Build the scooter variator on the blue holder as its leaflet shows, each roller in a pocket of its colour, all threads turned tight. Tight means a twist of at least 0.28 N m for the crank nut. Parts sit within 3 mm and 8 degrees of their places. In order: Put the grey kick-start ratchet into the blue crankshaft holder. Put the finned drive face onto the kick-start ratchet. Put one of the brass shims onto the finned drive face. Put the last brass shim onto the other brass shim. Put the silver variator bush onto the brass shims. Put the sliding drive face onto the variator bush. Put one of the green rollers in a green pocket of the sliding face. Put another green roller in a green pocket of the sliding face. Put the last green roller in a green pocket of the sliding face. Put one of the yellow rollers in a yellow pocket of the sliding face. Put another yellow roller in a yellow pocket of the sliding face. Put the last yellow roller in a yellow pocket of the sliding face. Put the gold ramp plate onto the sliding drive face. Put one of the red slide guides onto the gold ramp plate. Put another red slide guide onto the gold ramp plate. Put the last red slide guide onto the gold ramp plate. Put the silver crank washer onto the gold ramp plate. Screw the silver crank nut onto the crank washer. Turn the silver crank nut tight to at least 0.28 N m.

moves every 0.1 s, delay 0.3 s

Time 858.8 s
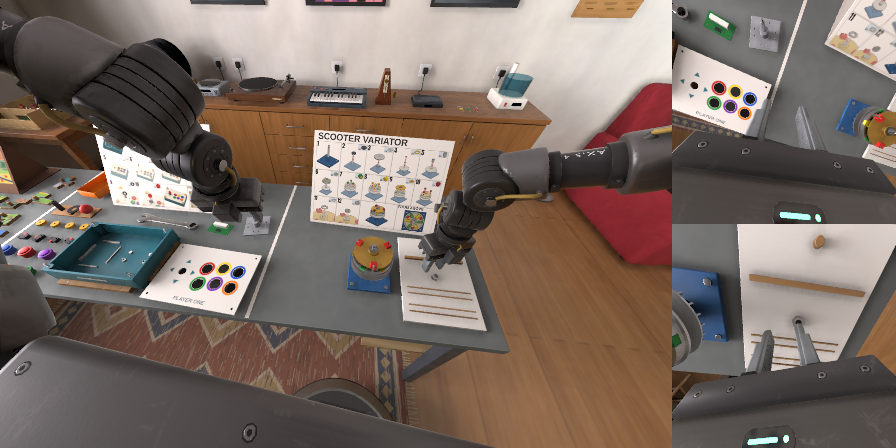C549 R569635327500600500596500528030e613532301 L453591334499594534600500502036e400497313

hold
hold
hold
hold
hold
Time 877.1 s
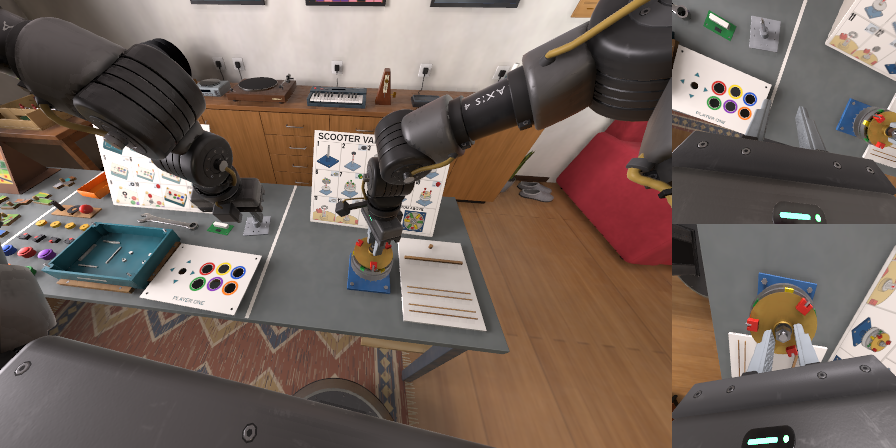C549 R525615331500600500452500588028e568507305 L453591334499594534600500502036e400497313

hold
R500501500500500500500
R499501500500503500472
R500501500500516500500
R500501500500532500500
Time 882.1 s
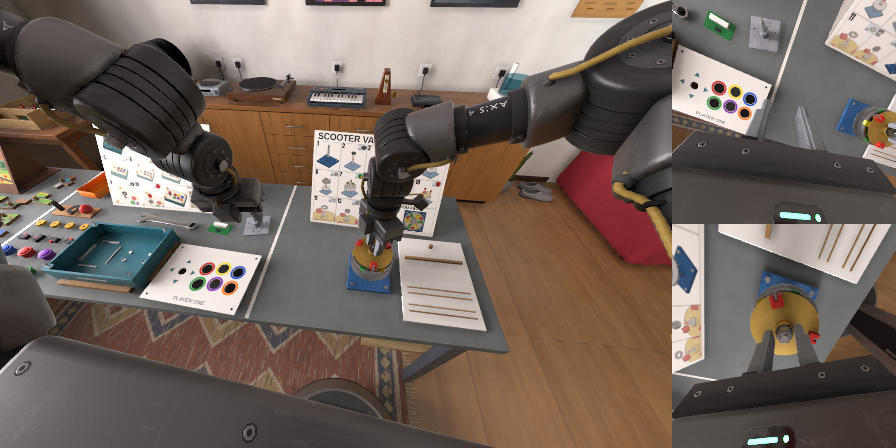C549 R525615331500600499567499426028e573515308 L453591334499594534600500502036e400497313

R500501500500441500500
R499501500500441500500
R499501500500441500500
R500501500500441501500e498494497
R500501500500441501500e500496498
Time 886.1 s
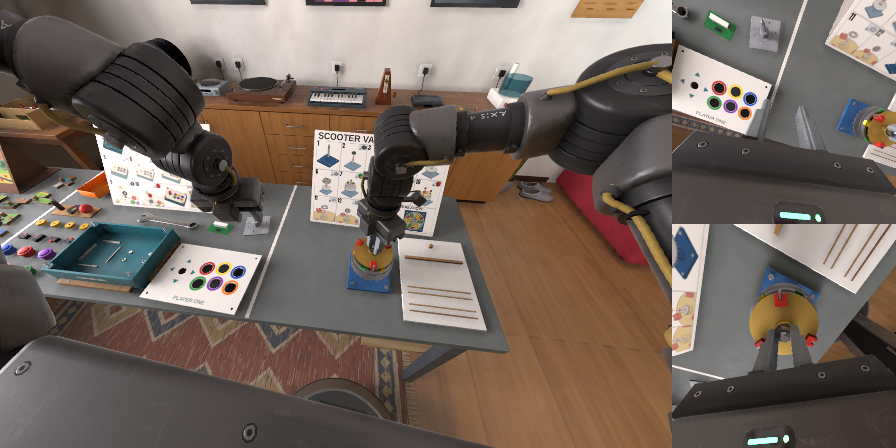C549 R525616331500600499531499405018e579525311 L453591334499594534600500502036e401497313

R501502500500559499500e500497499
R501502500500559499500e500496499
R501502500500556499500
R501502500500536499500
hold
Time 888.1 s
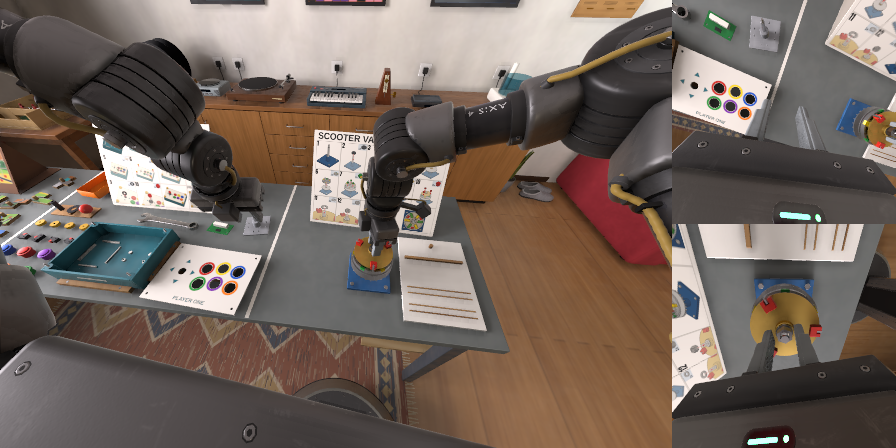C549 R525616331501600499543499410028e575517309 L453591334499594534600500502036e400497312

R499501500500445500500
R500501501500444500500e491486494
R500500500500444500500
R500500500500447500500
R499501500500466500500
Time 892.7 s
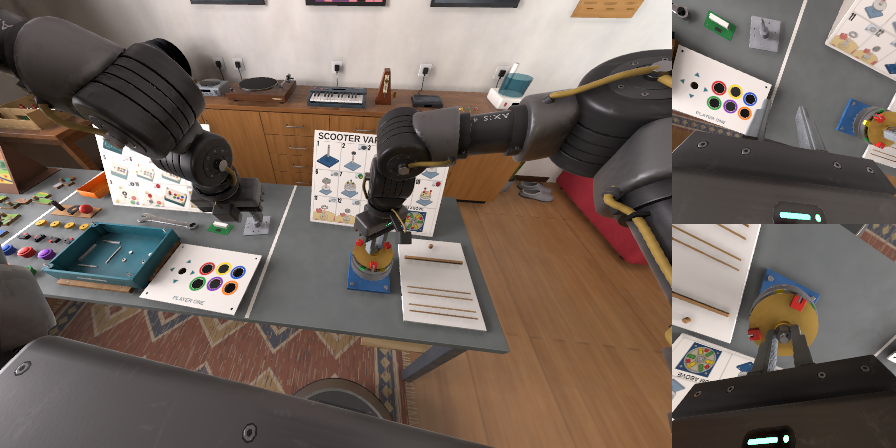C549 R525616331499600499414498449020e580526311 L453591334499594534600500502036e400497313

R500501500500471500506
R500501500500459500500
R500501500500454500500e494488497
R500501500500451500500
R500500500500450500500
R500500500500450500500
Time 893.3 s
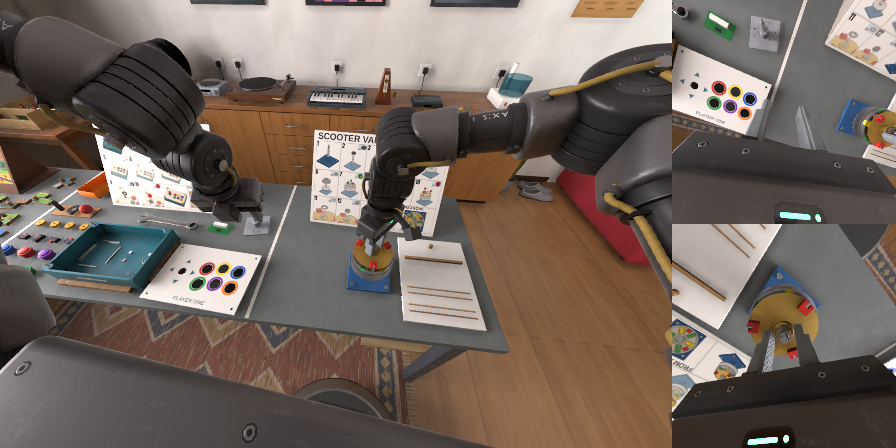C549 R525616331499600498452498412026e578524311 L453591334499594534600500502036e400497312

R500501500500453500500e493486496
R500501500500471500500
hold
hold
R500501501500500500500
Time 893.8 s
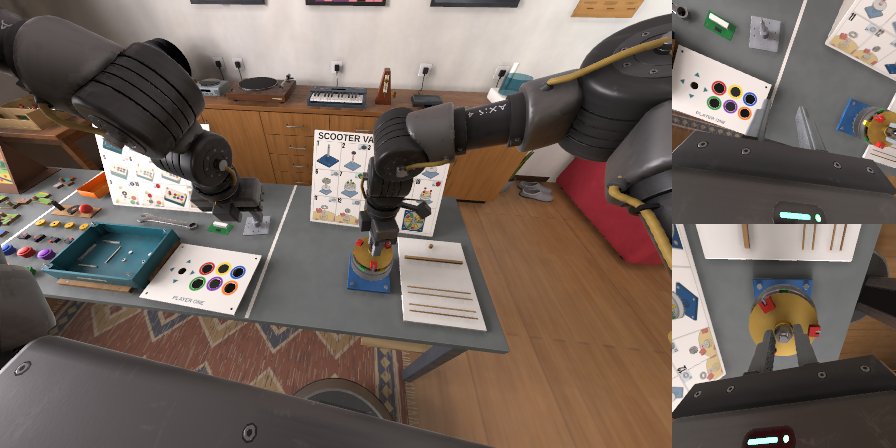C549 R525616331501600498526498403026e575518309 L453591334499594534600500502036e400497312

hold
hold
R500501500500500500474
hold
R500501500
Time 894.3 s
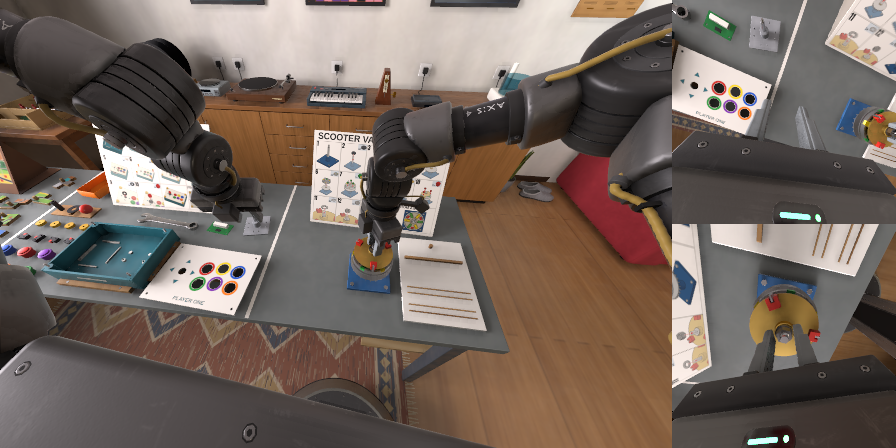C549 R525616331501600498530498405026e575518309 L453591334499594534600500502036e400497313

hold
R500501500500501500500
R500501500500506500500
R500501500500512500500
R500501500500514500500
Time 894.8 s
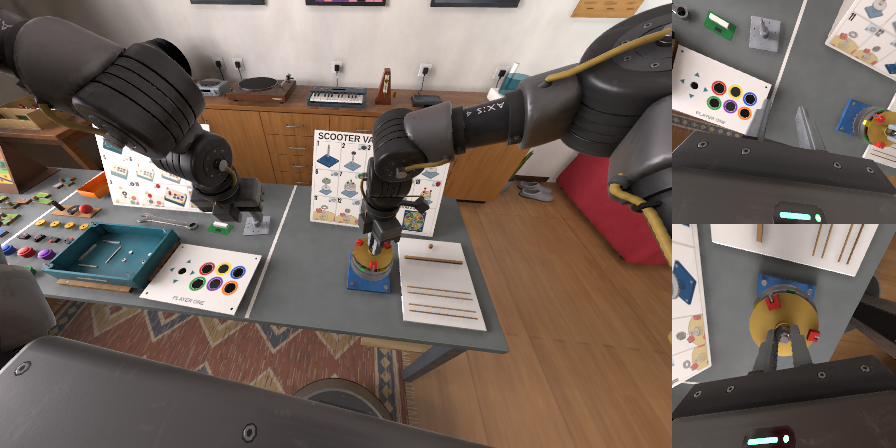C549 R525616331501600498529498404018e575518309 L453591334499594534600500502036e400497313

R500501500500514500500
R500501500500512500500
R500501500500508500500
R500501500500506500500
R500501500500506500500
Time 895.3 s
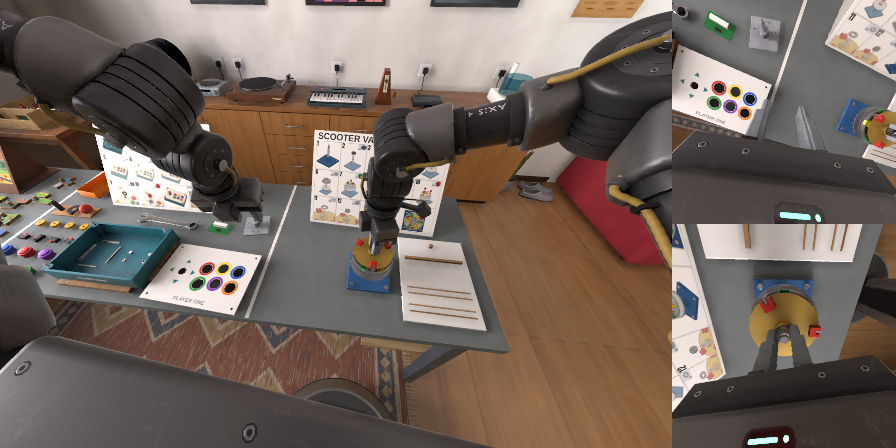C549 R525616331500600498509498400018e576520310 L453591334499594534600500502036e400497313

R500501500500505500500
R500501500500505500500
R500501500500506500500
R500501500500506500500
R500501500500506500500
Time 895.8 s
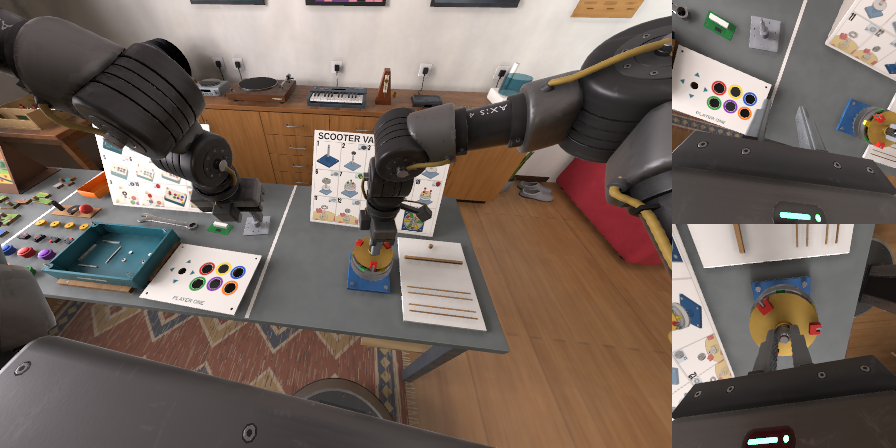C549 R525616331500600499500499400018e577521310 L453591334499594534600500502036e400497313

R500501500499506500500
R500501500499506500500
R500501500500506500500
R500501500500499500500
hold
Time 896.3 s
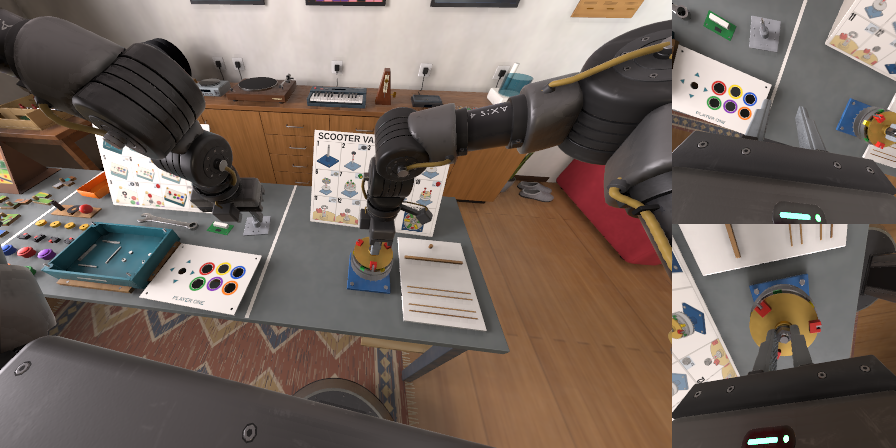C549 R525616331500600498492498400018e577521310 L453591334499594534600500502036e400497313

hold
hold
hold
R500501500500499500510
hold
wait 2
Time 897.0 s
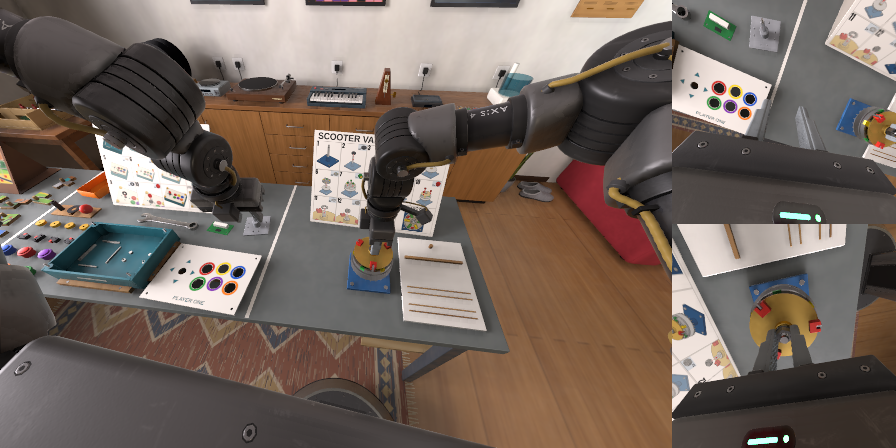C549 R525616331500600499493499400021e577521310 L453591334499594534600500502036e400497313

R500499500
R501492499
R507484497
R523477491
R539476484
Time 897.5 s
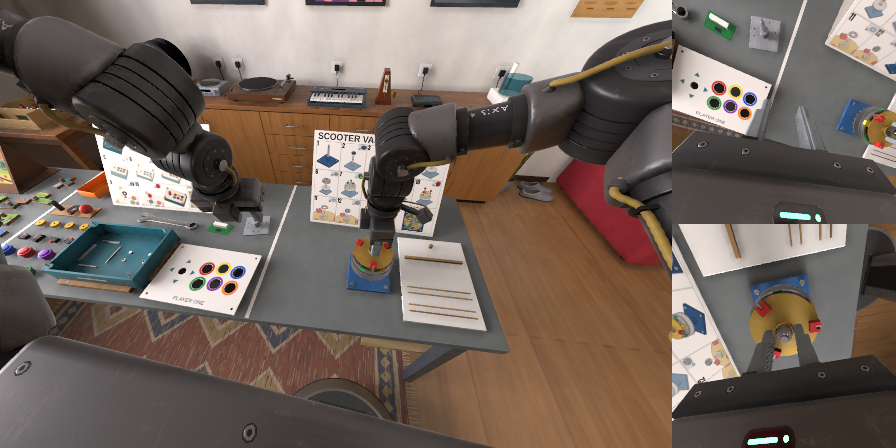C549 R526614331500600498493498400028e577520310 L453591334499594534600500502036e400497312

R550479479e550480478
R555483477e553482473
R557485476e554485469
R558485475e555487465
R557484475e552489461
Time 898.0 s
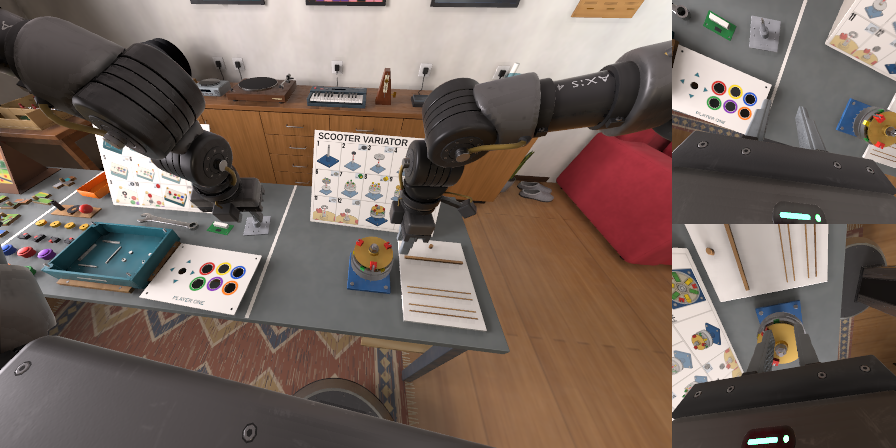C549 R545603323500600499493499400028e598511301 L453591334499594534600500502036e400497313

R557484476e549491458
R554486477e544494457
R548488480e536494460
R535491485e523491467
R521495491e510489478
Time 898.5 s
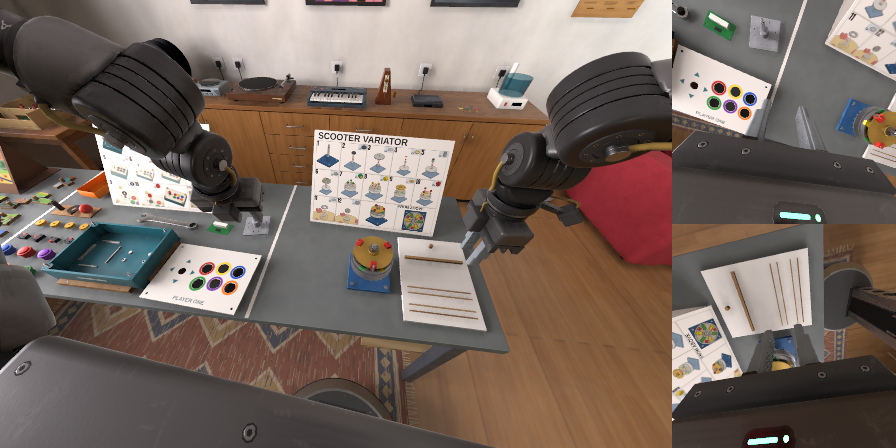C549 R575594311499600499493499400028e625506281 L453591334499594534600500502036e400497313

R508499497
R502500500
hold
hold
hold
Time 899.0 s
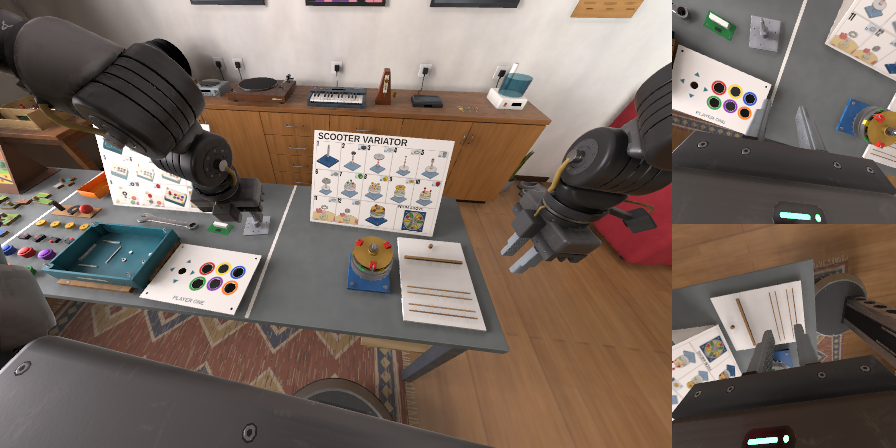C549 R586591306500600499493499400028e632504271 L453591334499594534600500502036e400497313

R499501500
hold
hold
hold
hold
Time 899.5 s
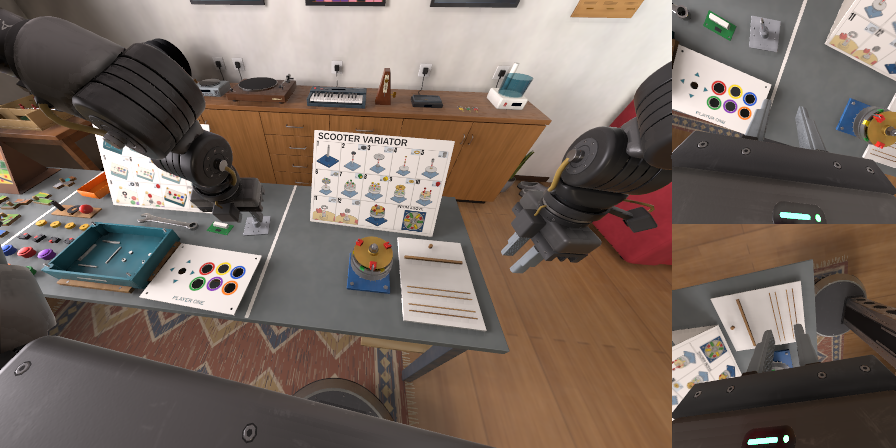C549 R585591306500600499493499400028e632504271 L453591334499594534600500502036e400497313

hold
hold
hold
hold
hold
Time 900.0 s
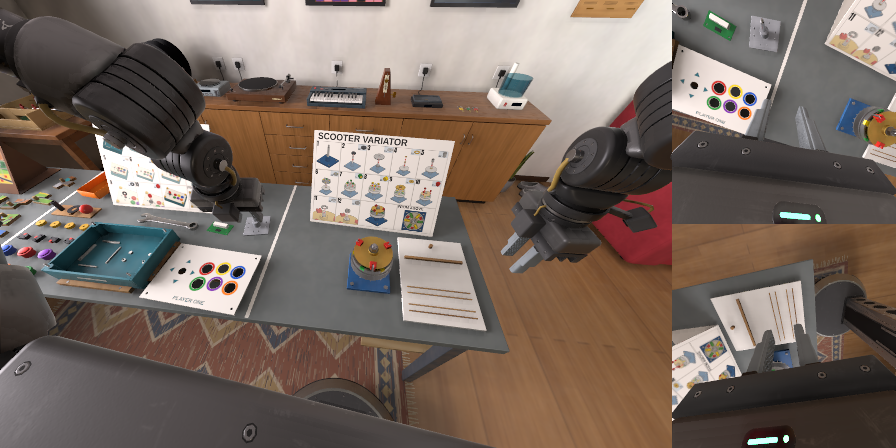C549 R585591306500600499493498400028e631504271 L453591334499594534600500502036e400497313

hold
hold
hold
hold
hold
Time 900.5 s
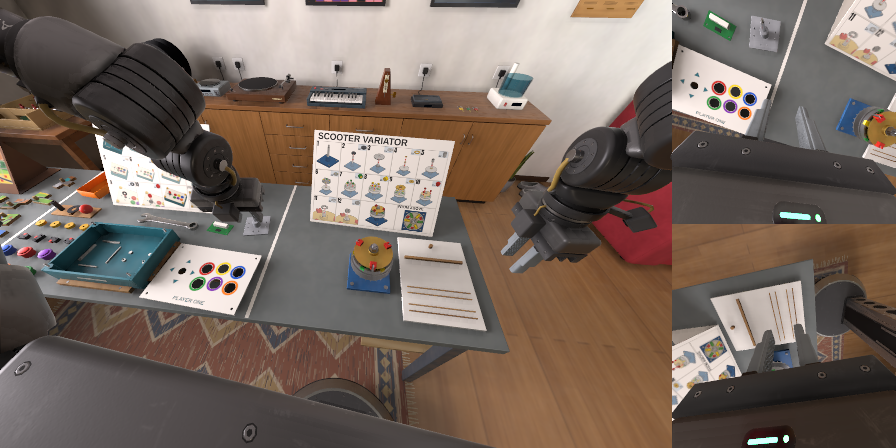C549 R585591306500600498493498400028e632504271 L453591334499594534600500502036e400497313

done
